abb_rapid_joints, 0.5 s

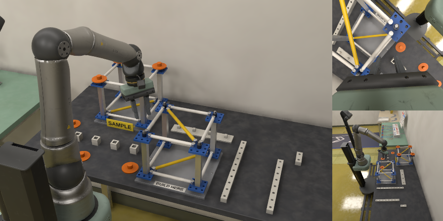R joints -41 4 -51 119 -8 61 129, 401 -97 233, -6 -17 -98, -71 70 -7, 36. Torso joints 531. Base. Camera -714 -633 1032, 78 31 -54, 36 -93 -2
MoveAbsJ [-40.6,3.9,-51.3,119.1,-8.4,60.7,128.6], vmax, fine, tool0;
g_MoveTo 35.9;
Set_torso [530.6];
Set_base [0.0,0.0,0.0];

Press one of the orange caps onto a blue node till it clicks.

MoveAbsJ [-41.3,9.5,-46.6,130.7,-2.1,48.1,130.8], vmax, fine, tool0;
